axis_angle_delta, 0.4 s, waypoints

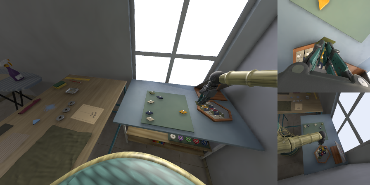R 827 -194 98, 0 1 -100, 90 44 0, 9. Camera 125 37 669, 67 33 -67, 45 -89 0

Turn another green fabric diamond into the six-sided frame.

position: 6.2 -13.2 -0.7; rotation: -0.03 0.00 -1.00 14.8; gripper: 0.0
